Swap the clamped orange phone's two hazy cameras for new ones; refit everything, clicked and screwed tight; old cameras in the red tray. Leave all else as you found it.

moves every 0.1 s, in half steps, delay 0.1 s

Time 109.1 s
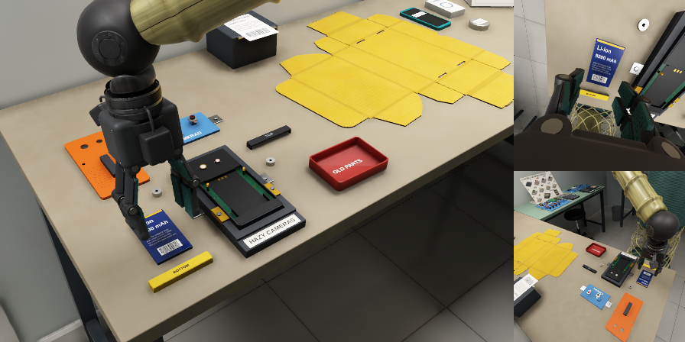C540 R470616370510598486581500559060e575511378

R515500504500480503465
R530498510501458506500
R544496515501442506500e544502531
R549496518501432508500e554506538
R552496517501428508500e559506538
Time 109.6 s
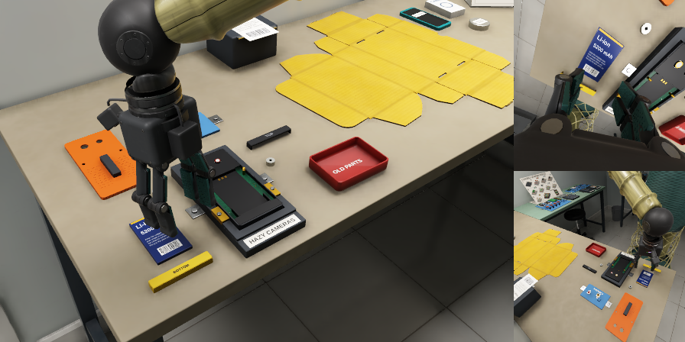C540 R476616372510599490562502579060e581511382

R552494517501426508500e561508536
R554496518501426508500e563508536
R551496519501426508500e565510534
R551496519501428508500e567516534
R551496516501428506500e567520534
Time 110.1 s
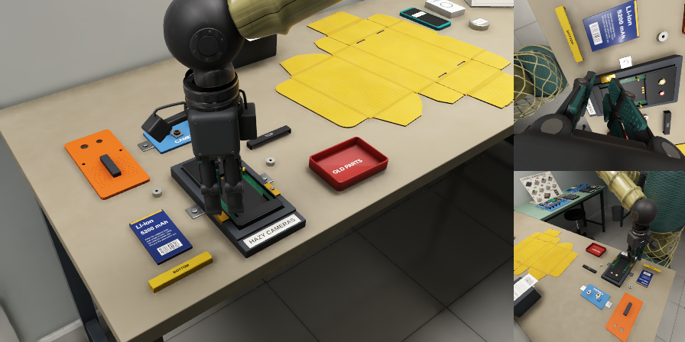C540 R492615377505600498488503599025e598513392

R551504516501430506500e566522532
R542512514500438507500e558524529
R526526509499464504500e531524521
R510538503502488501500e503520512
R500528500
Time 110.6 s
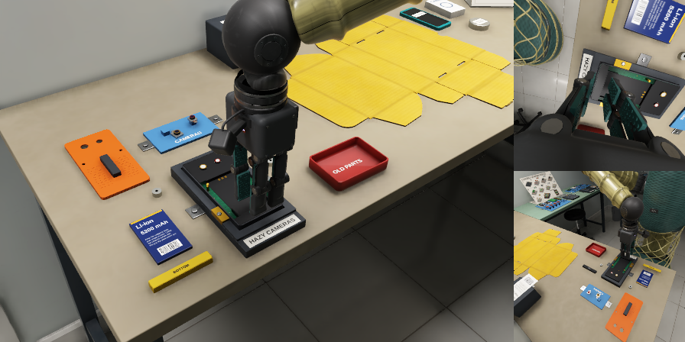C540 R503619381500600500442500581025e614519400

R498508499500500500500
hold
hold
hold
R500506500
R500510500
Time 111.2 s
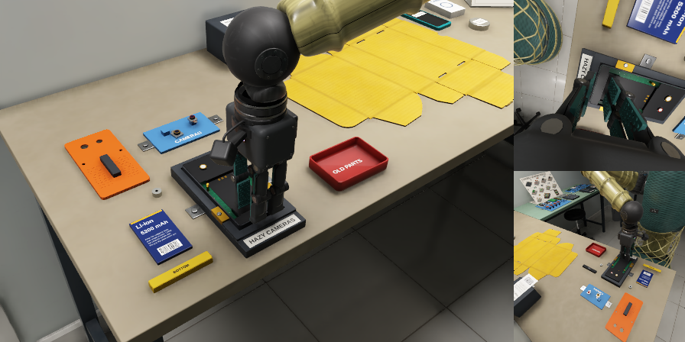C540 R502621381500600500442500581025e613521401

R500514500
R498512499
hold
R500502500
hold
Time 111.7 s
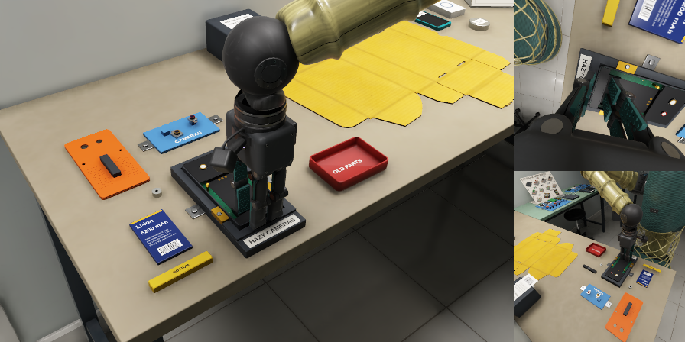C540 R502624381500600500442500581025e613522401

hold
R500500497498498499484
hold
R500500500500500500500
hold
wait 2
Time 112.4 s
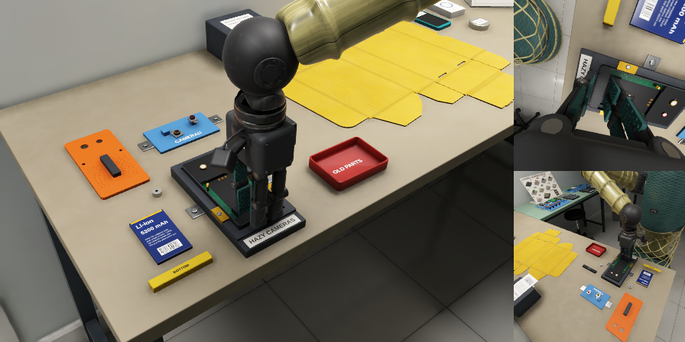C540 R503624381500600500441500581025e613522401

hold
hold
hold
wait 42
R500498500503500502500
R500498500505500504500
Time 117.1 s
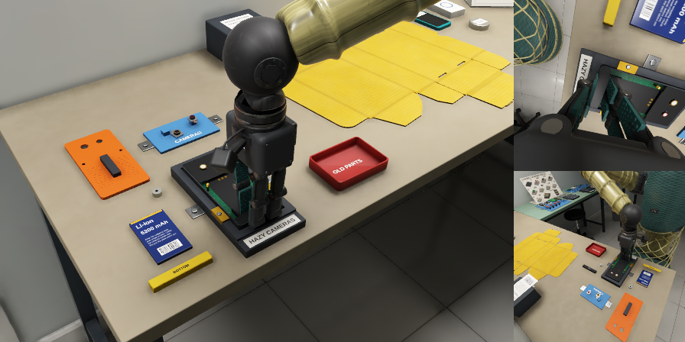C540 R503624381500600499441500581018e613522401

R500498500505500504500
R500498500505500504500
hold
hold
hold
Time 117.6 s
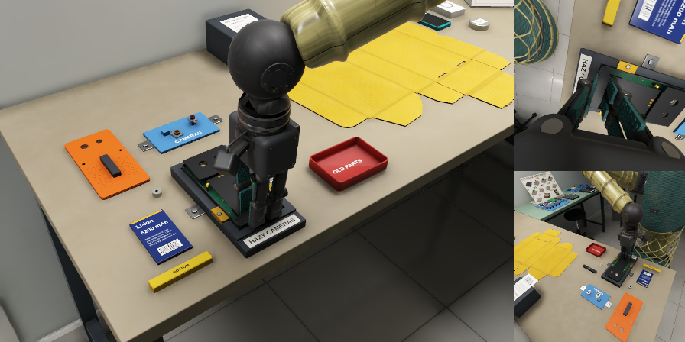C540 R503624381498600503442496581018e613520401

hold
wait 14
R499498502500500500510
R499498502498500499505
R499496502497500498500
R498498499497500498500
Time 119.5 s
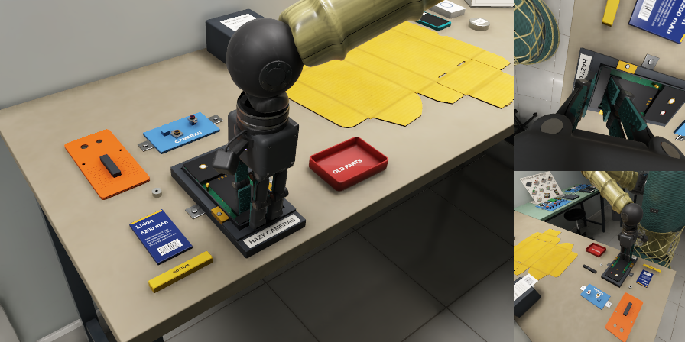C540 R503624381498600502441498581026e613521401

hold
hold
hold
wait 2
R500500500498500499492
hold
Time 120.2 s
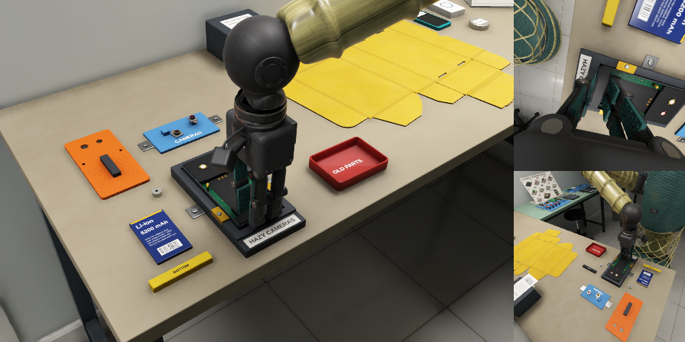C540 R502624381499600500441499581023e613521401

hold
hold
R500500500503500502500
R500500500506500505500
R500500500506500505500
